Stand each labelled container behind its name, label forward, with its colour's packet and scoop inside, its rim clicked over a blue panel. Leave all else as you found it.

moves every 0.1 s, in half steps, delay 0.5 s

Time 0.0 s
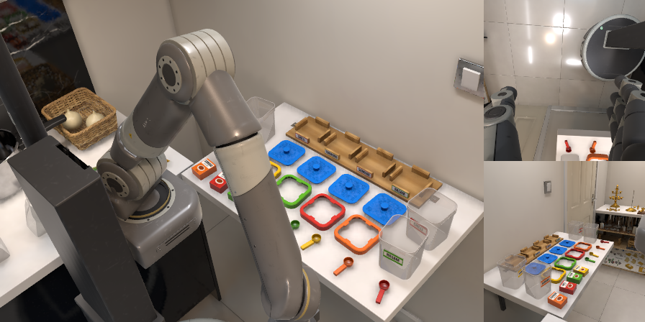C543 R500760372500600500429500571152t500408676i530590678m500590678r470590678e470615428

hold
R511488515500478500500
R528468537500446500500
R543454556500420500500
R549448569500404500500
R549448575502398499500e462472527
R547452577503396501500e465476522
R541456577501396502500e471480520
R540460580502396499500
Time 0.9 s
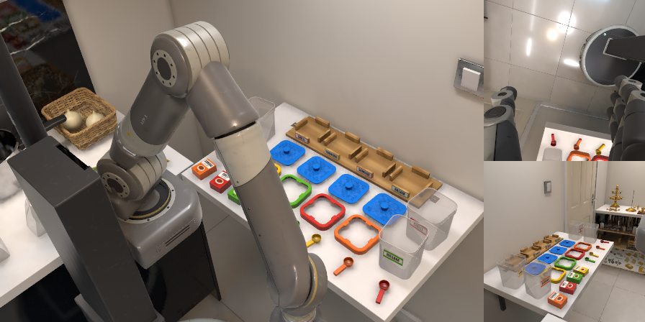C543 R505756378500600500412500548152t500408676i530590678m500590678r470590678e468613431

R536462581502396499500
R530464583503396501500
R526468584503396501500
R526472584502396499500
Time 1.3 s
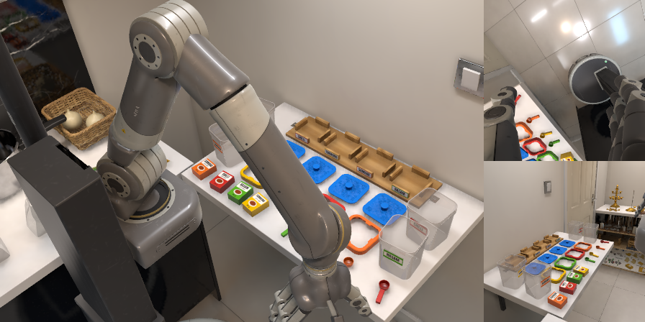C543 R515744394500600500404500471152t500408676i530590678m500590678r470590678e460607437

R520474584501396502500
R516476585501396502500
R512480586503396501500
R508482586503396501500e486496509
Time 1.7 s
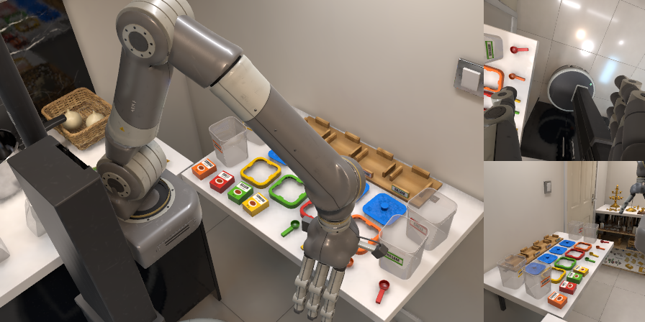C543 R524735415499600500465500406152t500408676i530590678m500590678r470590678e454603444

R505482584500396500500
R501484584500396500500
R495488585501396502500
R493490584501396502500
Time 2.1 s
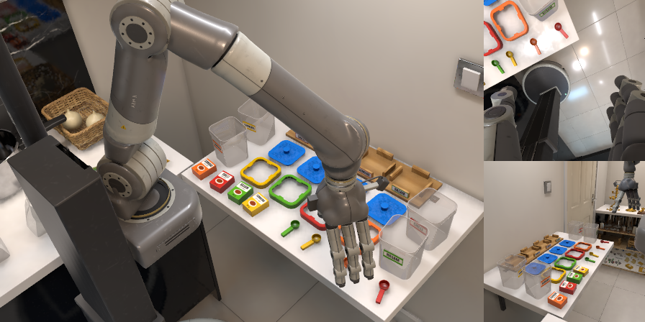C543 R528730434498600499544500410152t500408676i530590678m500590678r470590678e451601448

R490490583500396500500
R488492581502396499500
R483494581500396500500
R479494580500396500500e492496507
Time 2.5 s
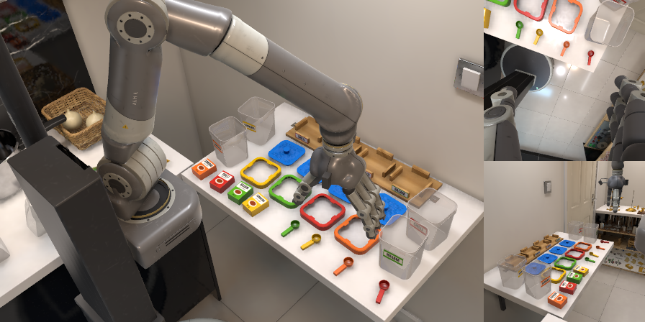C543 R528727451499600498592500461152t500408676i530590678m500590678r470590678e448601450

R476496579501396502500e493498504
R473498574501398502500e492498507
R469498575502398499500e490498509
R466498573502396499500
